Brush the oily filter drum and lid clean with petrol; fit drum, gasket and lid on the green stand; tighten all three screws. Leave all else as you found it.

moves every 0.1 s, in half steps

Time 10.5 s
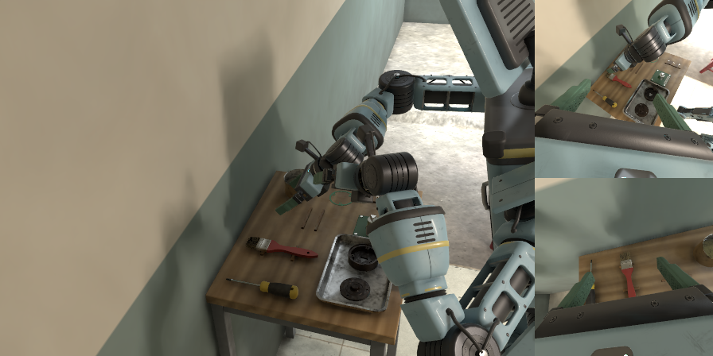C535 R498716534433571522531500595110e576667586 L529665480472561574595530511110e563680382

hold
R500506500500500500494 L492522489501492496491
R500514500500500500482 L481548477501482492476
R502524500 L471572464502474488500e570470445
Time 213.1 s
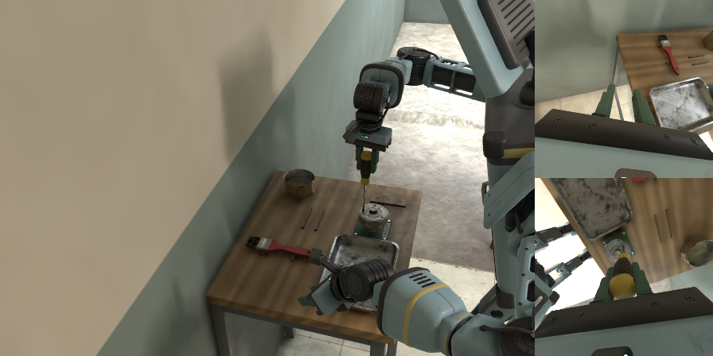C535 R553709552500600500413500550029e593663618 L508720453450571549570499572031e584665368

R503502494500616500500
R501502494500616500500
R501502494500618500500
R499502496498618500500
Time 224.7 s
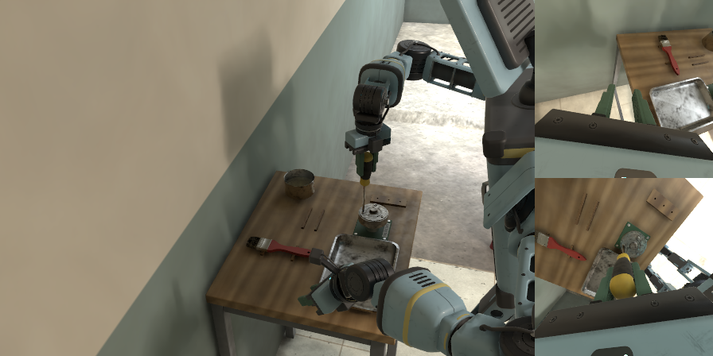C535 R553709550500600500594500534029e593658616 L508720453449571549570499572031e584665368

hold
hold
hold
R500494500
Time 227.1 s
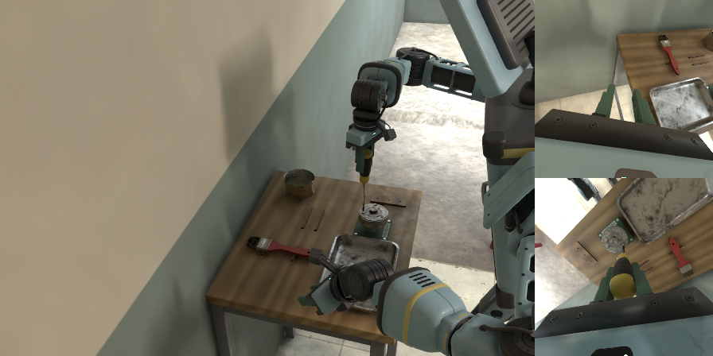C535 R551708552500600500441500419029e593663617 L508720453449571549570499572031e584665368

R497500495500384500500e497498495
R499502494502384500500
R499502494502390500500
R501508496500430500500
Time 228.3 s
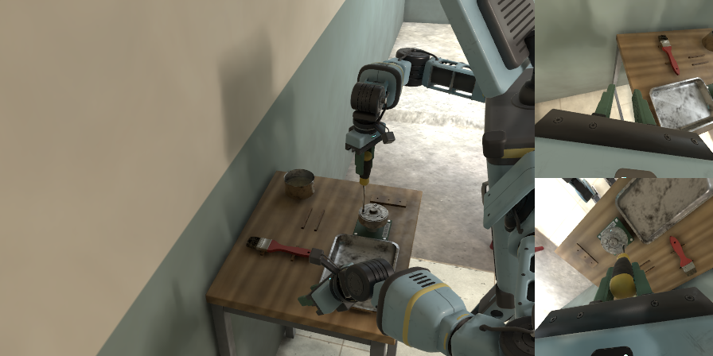C535 R552709552500600500422500438029e593663617 L508720453450571549570499572031e584665368

R506502503500616500500
R506502501498616500500
R506502499498616500500
R505502497500618500500
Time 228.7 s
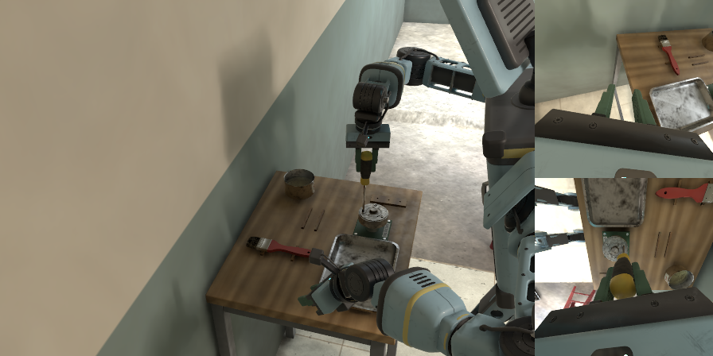C535 R553709553500600500402500519029e594663618 L508720453449571549570499572031e584665368

R505502497500618500500e500492500
R503502496498618500500
R503502494498618500500
R501502494500616500500
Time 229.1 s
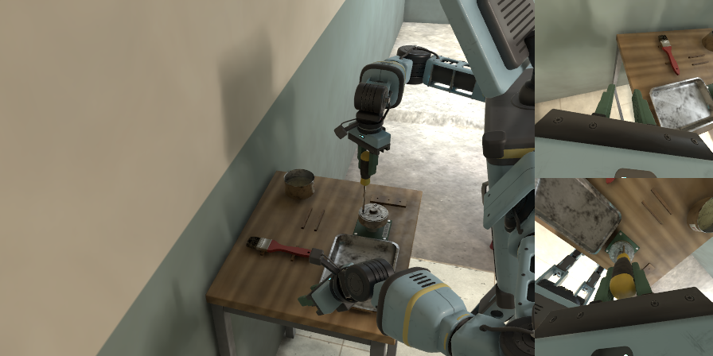C535 R554709552500600500452500588029e593662618 L508720453449571549570499572031e584665368

R501502494500616500500
R499502494498618500500e498490498
R497502493500618500500
R497502495500618500500
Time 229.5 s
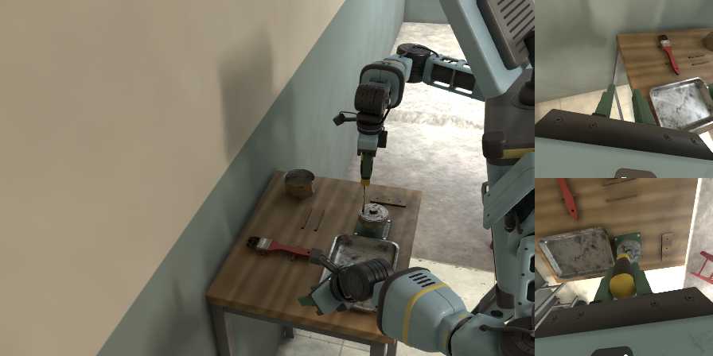C535 R554709551500600500536500593029e593660617 L508720453450571549570499572031e584665368

R497502495500618500500
R494502497498616500500
R494502499500608500500
R496502499500568500500
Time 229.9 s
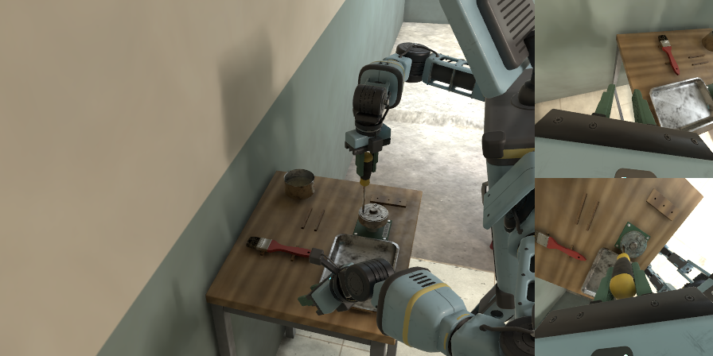C535 R553709550500600500594500534029e592659616 L508720453449571549570499572031e584664368

R498502500500526500500
R500502500
hold
hold
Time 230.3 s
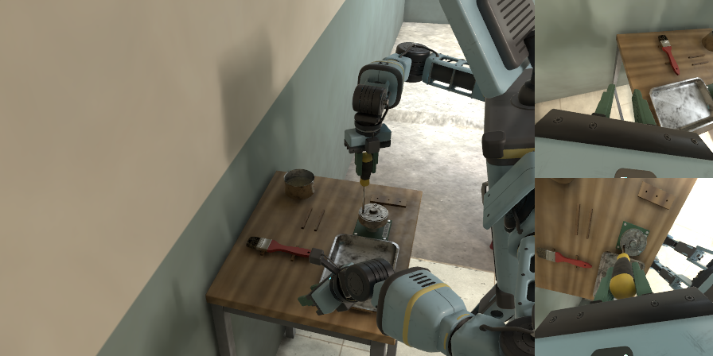C535 R552709550500600500597500523029e592659616 L508720453449571549570499572031e584664368

R500496500
R500488500500490500500
R502488500500450500500
R504494501500408500500
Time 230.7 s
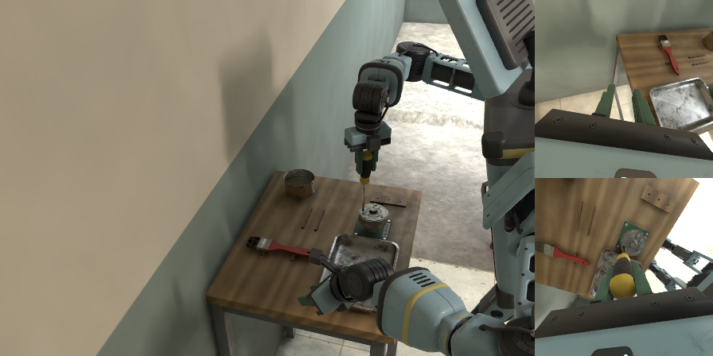C535 R553708550500600500593500538029e592659616 L508720453449571549570499572031e584664368

R506500503500386500500
R504500503502382502500e503502505
R503500505500384502500
R503500505500384500500
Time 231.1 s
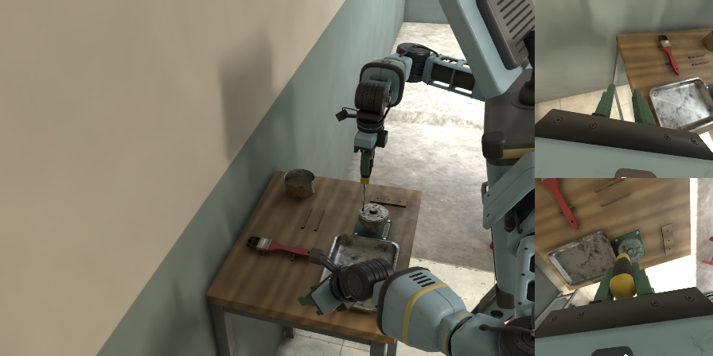C535 R553708550500600500542500591029e593660617 L508720453449571549570499572031e584664368

R501500506502384500500
R499500506502384500500
R499500506500382500500
R497500506500382500500e502500502
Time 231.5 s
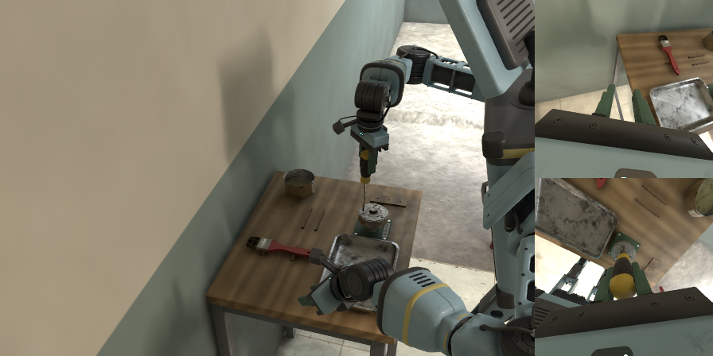C535 R554708552500600500448500586029e593662618 L508720453449571549570499572031e584664368

R497500504500384500500
R495500503502384500500
R495500503502382500500
R494498501500382500500
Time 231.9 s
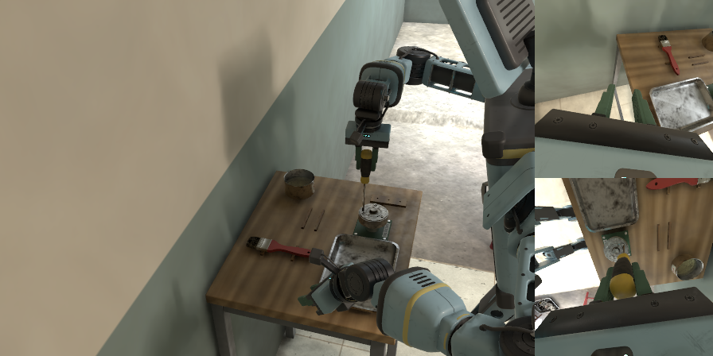C535 R553708553500600500401500516029e593663618 L508720453449571549570499572031e584664368

R494500499500382500500
R496500499500382500500
R496500497502382500500e497498495
R494498497502384500500
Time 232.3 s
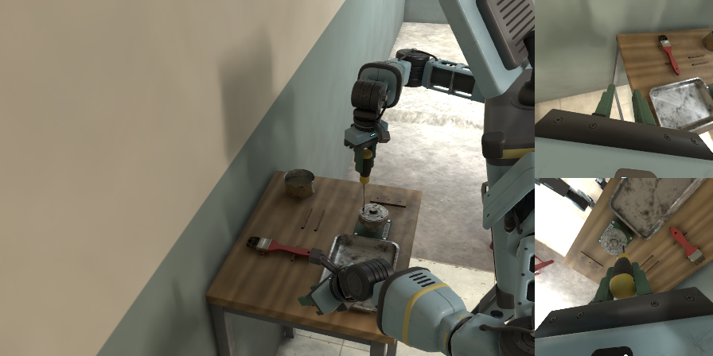C535 R552708553500600500425500434029e593664617 L508720453449571549570499572031e584664368

R497498495502384500500
R499502496500382498500
R499502496500382500500
R499502496500392500500
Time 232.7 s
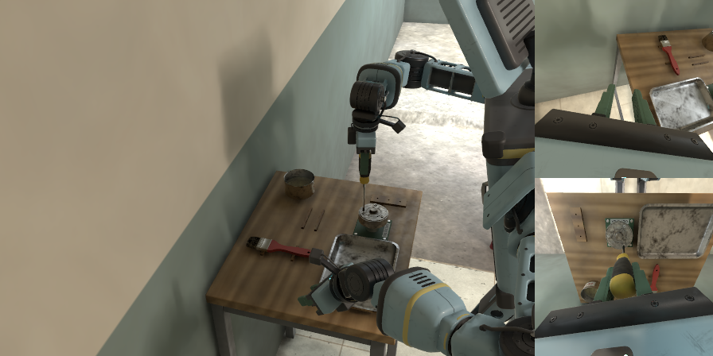C535 R551708552500600500502500400029e592665617 L508720453449571549570499572031e584664368

R499502496502432500500
R498500498500474500500
hold
hold
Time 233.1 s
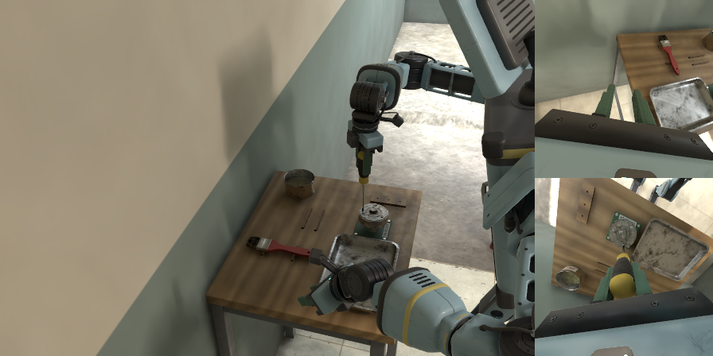C535 R551708551500600500532500405029e592665616 L508720453449571549570499572031e584664368

R502506500
R502510500500508500500
R500508502500548500500e502496502
R499502504500590500500
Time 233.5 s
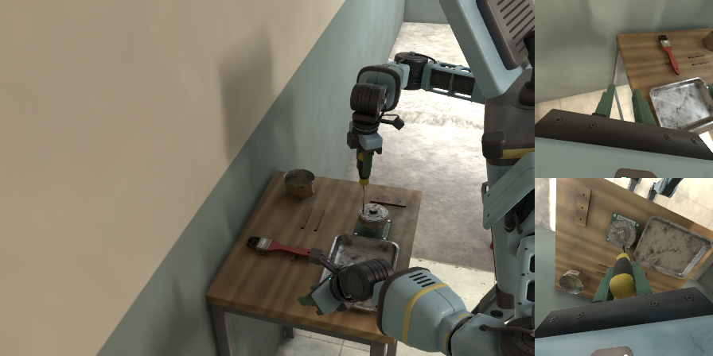C535 R551709551500600500518500402029e592666616 L508720453449571549570499572031e584664368

R501502506500610500500
R503502507500612500500
R503502505500612500500
R504502503500614500500
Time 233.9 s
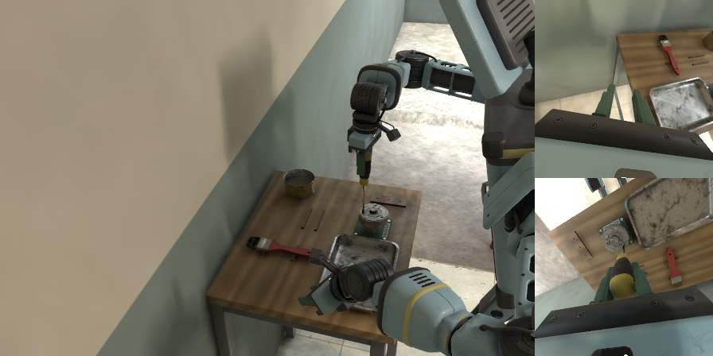C535 R551709552500600500440500420029e593665617 L508720453449571549570499572031e584664368

R506502503500614500500
R506502503500614500500
R506502501500614500500
R504502499500614500500e502492502
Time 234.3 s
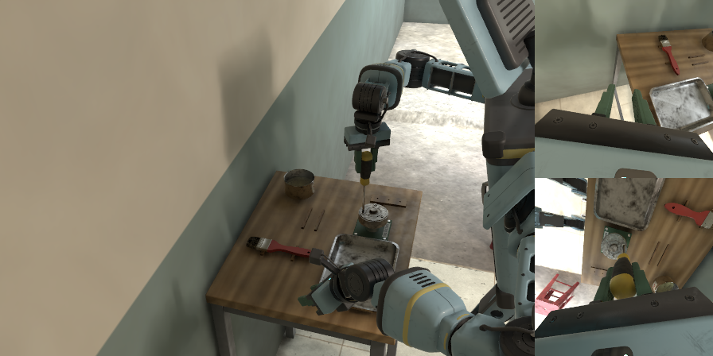C535 R552709553500600500402500482029e593665618 L508720453449571549570499572031e584664368

R504502499498614500500
R504502499498610500500
R503502496500592500500
R503502496500572500500
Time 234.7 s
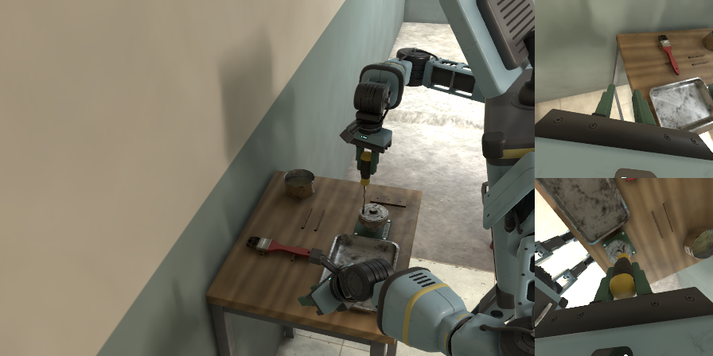C535 R553709552500600500424500565029e593664618 L508720453449571549570499572031e584664368

R501502496500562500500
R500502498500560500500
R500502498500560500500
R500502498498560500500
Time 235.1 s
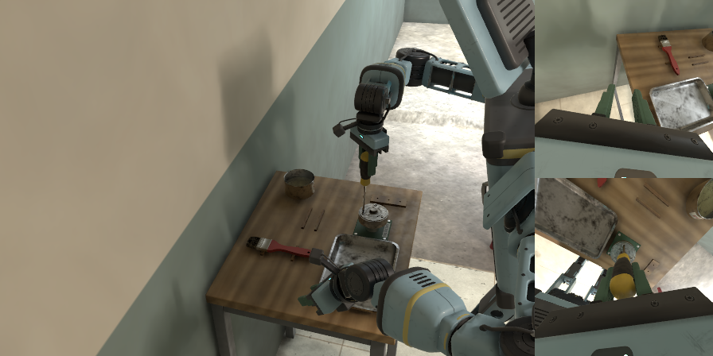C535 R554709552500600500461500592029e593664618 L508720453449571549570499572031e584664368

R500502498500558500500
R501502496500558500500
R499502496500560500500e500492498
R499502496500560500500
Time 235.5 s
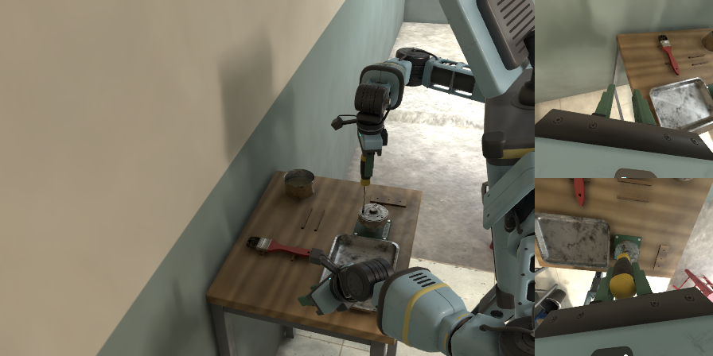C535 R554709551500600500504500600029e593663617 L508720453449571549570499572031e584664368

R498502498500560500500
R498502498500560500500
R498502498500560500500
R498502498500560500500
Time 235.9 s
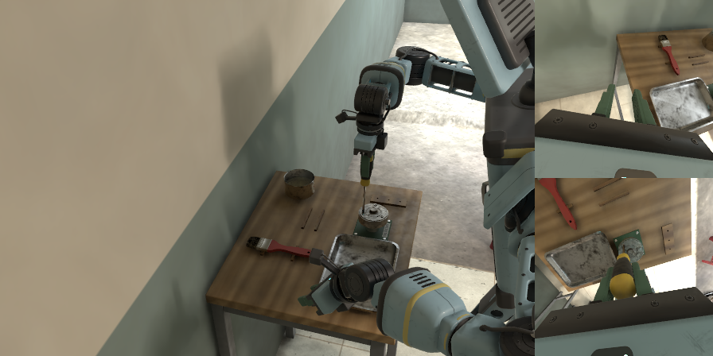C535 R553709550500600500547500588029e593662617 L508720453450571549570499572031e584665368

R498502498500560500500
R498502498500560500500
R496502499500560500500
R496502499498560500500
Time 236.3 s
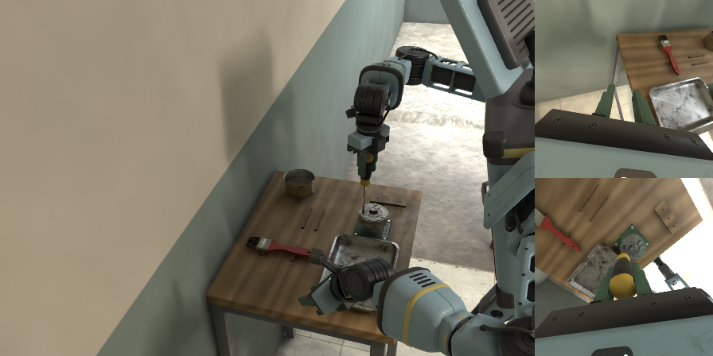C535 R553710550500600500581500559029e592662616 L508720453449571549570499572031e584665368

R496502499500560500500
R496502497500560500500
R496502499500560500500
R498502500500558502500
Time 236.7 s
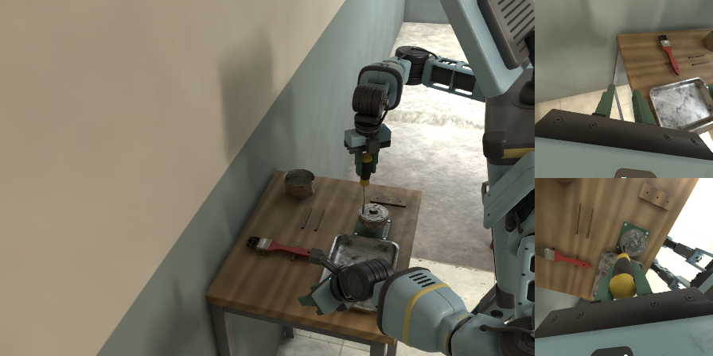C535 R552710550500600500597500525029e592662616 L508720453449571549570499572031e584665368

R498502500500538502500
hold
hold
R500500500500494500500
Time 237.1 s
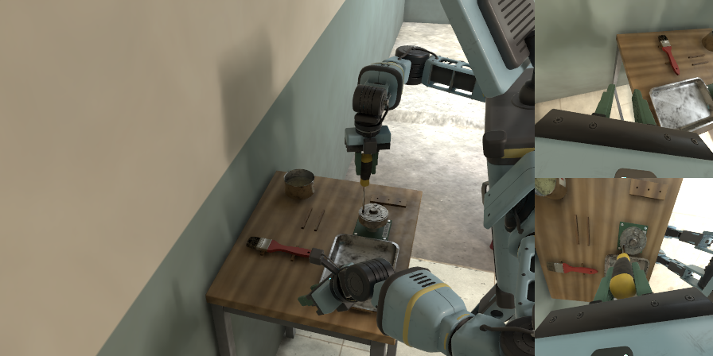C535 R552710550500600500600500504029e592661616 L508720453449571549570499572031e584665368

R500498500500486500500
R500492500500488500500
R500488500
R500490500
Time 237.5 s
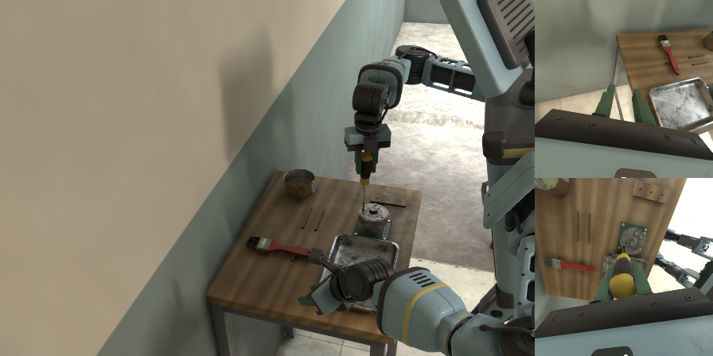C535 R552709550500600500599500511029e592661616 L508720453449571549570499572031e584664368

R500496500500492500500
R502500500500454500500
R504502501500414500500e501500504
R504500501500396500500
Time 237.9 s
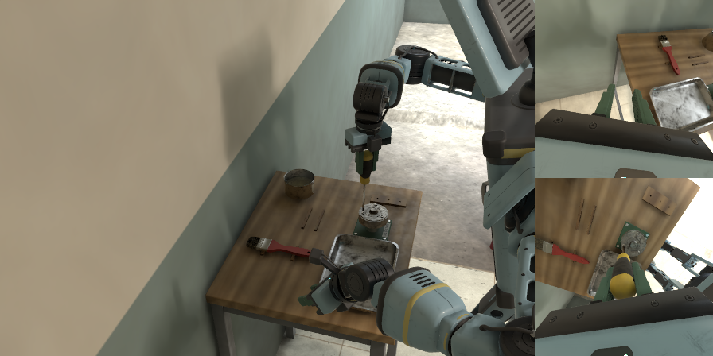C535 R553708550500600500594500534029e592661616 L508720453449571549570499572031e584664368

R504500503500394500500
R504498503500394500500
R503502505500392500500
R503502505500392500500
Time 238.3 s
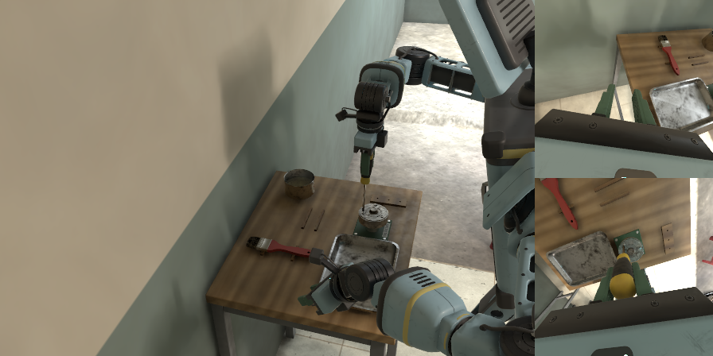C535 R553708550500600500542500591029e592662617 L508720453449571549570499572031e584664368

R501502504500400500500
R500502502500436500500
R500500502500476500500
hold
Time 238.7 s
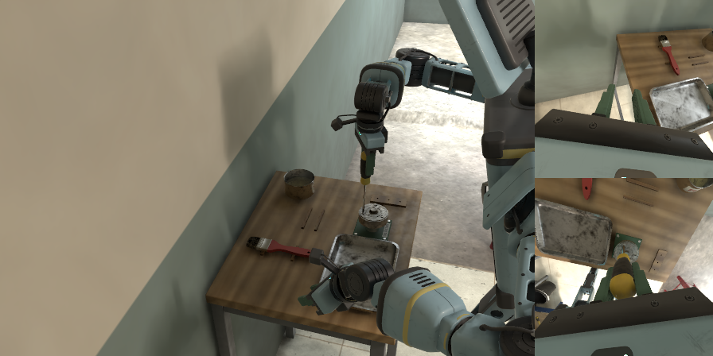C535 R554708551500600500485500599029e593664618 L508720453449571549570499572031e584664368

hold
R500506500
R500512500500504500500e502498500
R500508498500524500500
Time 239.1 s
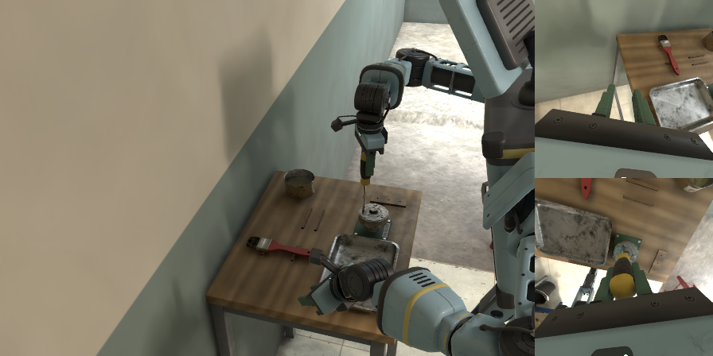C535 R554709551500600500485500599029e593664618 L508720453449571549570499572031e584664368

R501502496500544500500
R499502496500554500500
R498502498498558500500
R498502498498560500500
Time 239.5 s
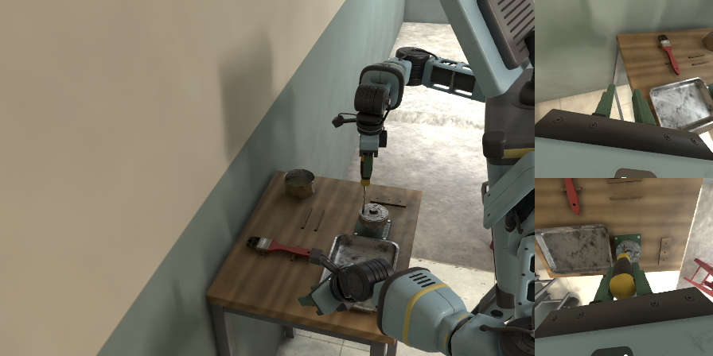C535 R554710551500600500521500598029e593663617 L508720453450571549570499572031e584665368

R498502498498558502500
R498502498500546500500
R498502498500532500500
R498502498498524500500
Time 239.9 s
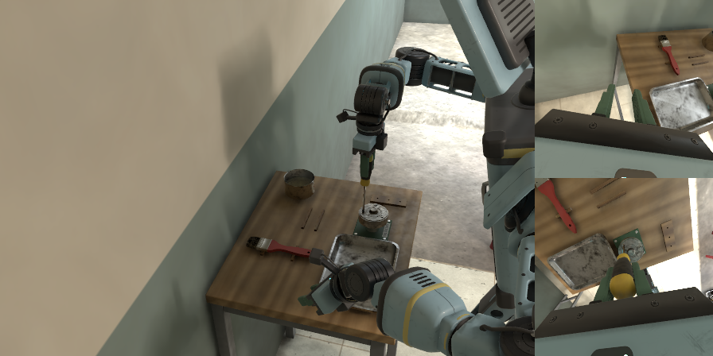C535 R553710550500600500549499587029e592663617 L508720453449571549570499572031e584665368

R500502500498524500500
R500502500498524502500
R500502498500524502500
R498502498500524500500
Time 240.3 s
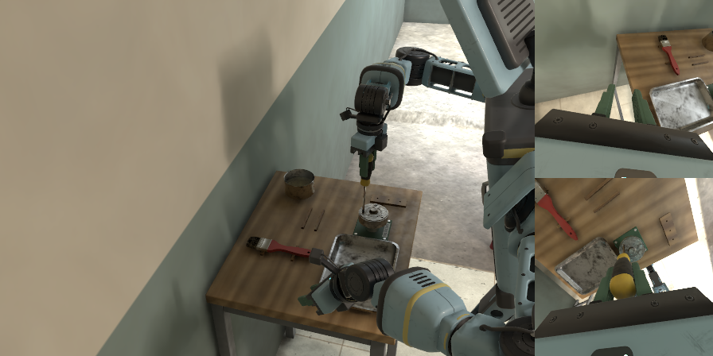C535 R553710550500600500561500579029e592663617 L508720453449571549570499572031e584665368

R498502500498524500500
R498502500498524500500
R498502500498524500500
R498502498500524500500
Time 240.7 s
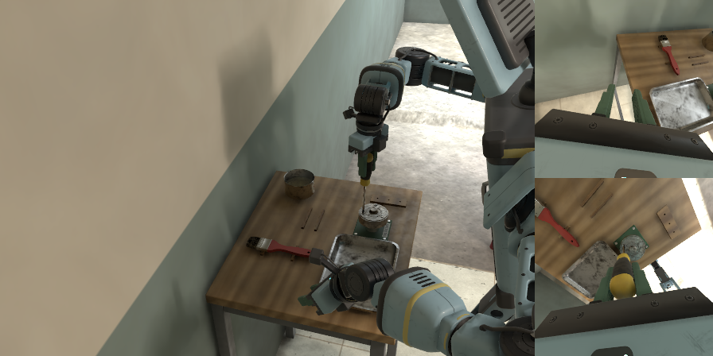C535 R553710550500600500570500571029e592663617 L508720453449571549570499572031e584665368

R498502498500524500500
R498502500498524500500
R498502500498524500500
R500500500500500500500
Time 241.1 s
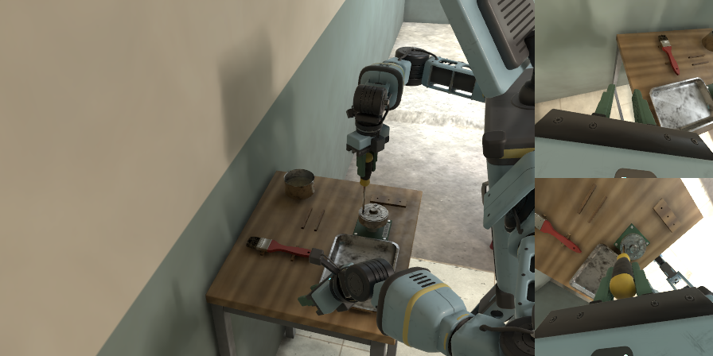C535 R553710550500600500580500560029e592662616 L508720453449571549570499572031e584665368

hold
hold
hold
hold
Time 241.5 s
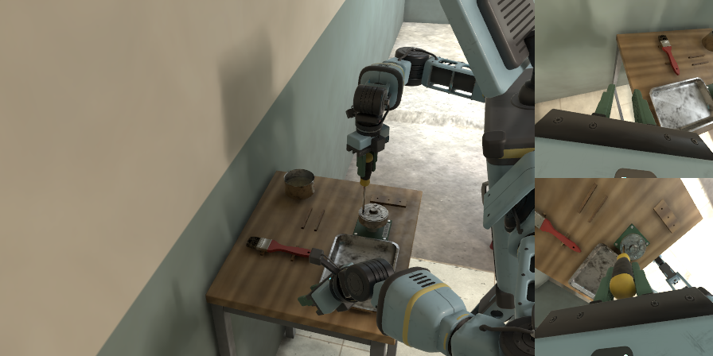C535 R553710550500600500578500562029e592662616 L508720453449571549570499572031e584665368

R500498500
R500490500
R500480500
R500478500500496500500
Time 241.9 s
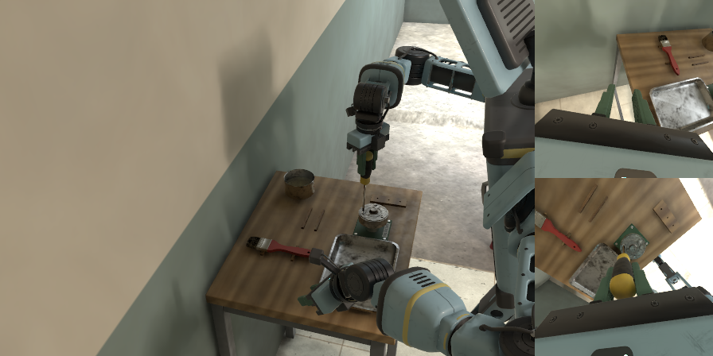C535 R553708550500600500578500562029e592661616 L508720453449571549570499572031e584664368

R500480500500488500500
R502482502500458500500
R504486503500426500500
R506488503500410500500
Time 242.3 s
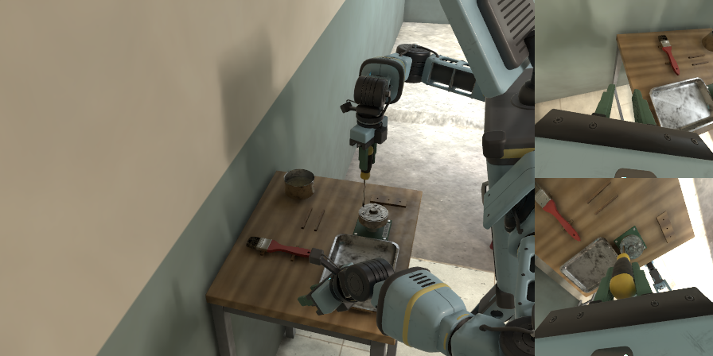C535 R553704550500600500563500578029e592660616 L508720453449571549570499572031e584664368

R510490501500408500500
R518494499500408500500
R525498495500408500500
R529500494500408500500
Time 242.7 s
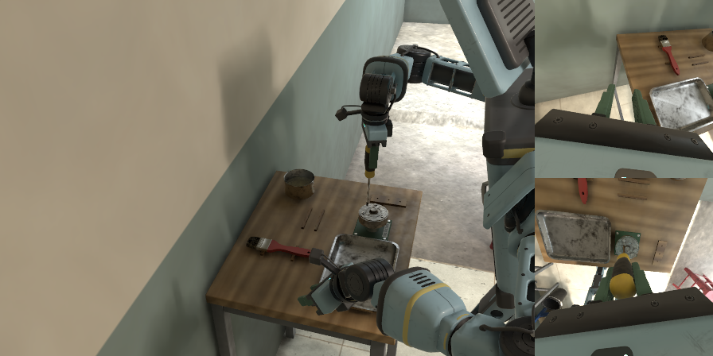C535 R557702550500600500490500600029e593661617 L508720453449571549570499572031e584664368

R531500494500408500500
R529500492500408500500e507480507
R527500492500410500500e507472505
R523498493500426500500e506486503
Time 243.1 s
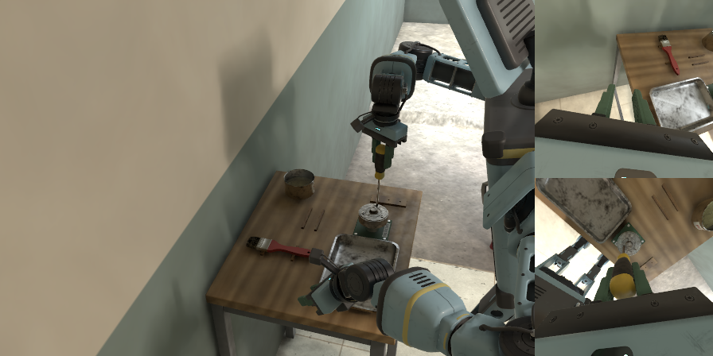C535 R563702549500600500430500571029e594659619 L508720453450571549570499572031e584664368

R517500496500444498500
R510500497500466498500
R504500499500482500500
R502500500
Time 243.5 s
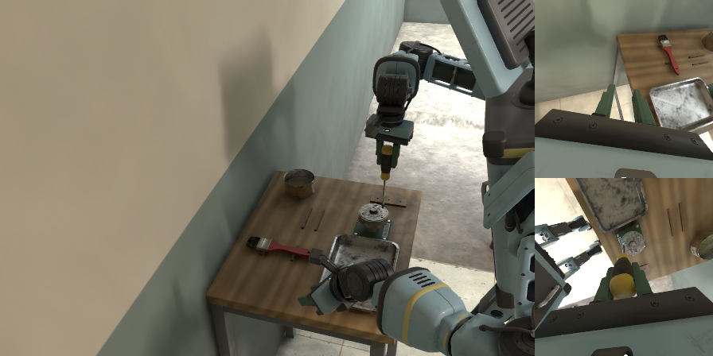C535 R566702548500600500412500548029e595659619 L508720453450571549570499572031e584665368

hold
R500500500500500500500
hold
hold
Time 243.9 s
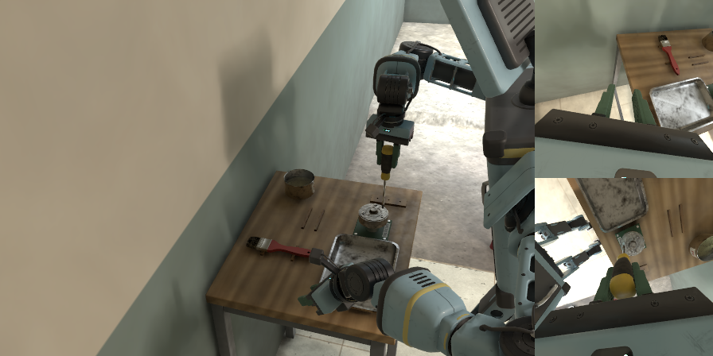C535 R566702548500600500412500547029e595659619 L508720453449571549570499572031e584665368

R500508498500514500500
R499516496500528500500
R497522493500534500500
R497524493500532500500
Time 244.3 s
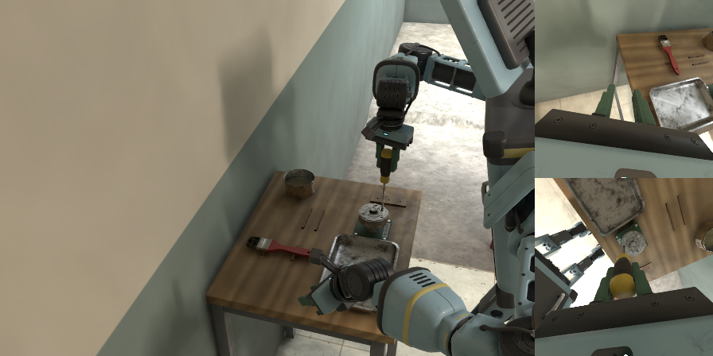C535 R566705547500600500421500561029e594661619 L508720453449571549570499572031e584665368

R499522496500520500500
R498516498
R500508500
R500506500500500500500
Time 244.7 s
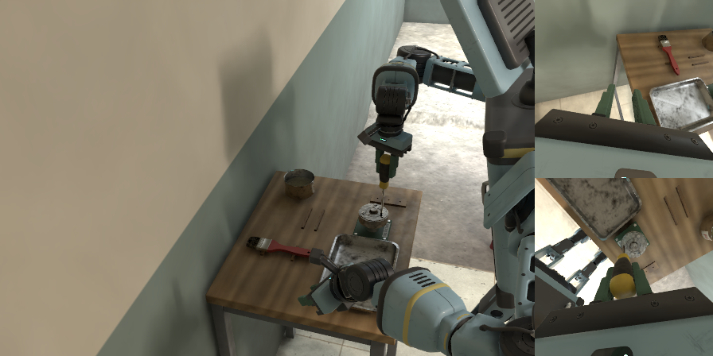C535 R565709547500600500427500568029e594662618 L508720453449571549570499572031e584665368

hold
hold
R500506500500524500500
R500506500500548500500
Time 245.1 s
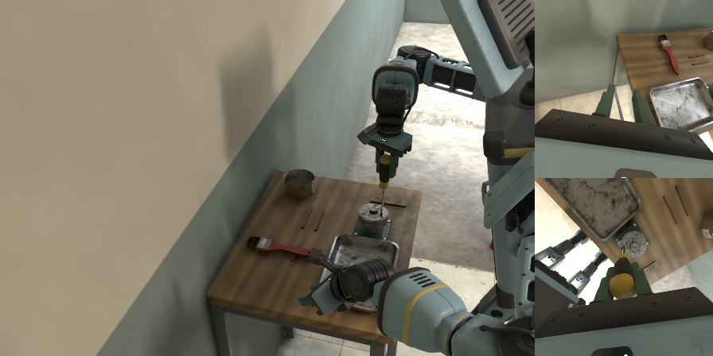C535 R565709547500600500432500573029e594662618 L508720453449571549570499572031e584665368

R500506500500556500500
R500506500500558500500
R500506502500558500500
R500506502502558500500
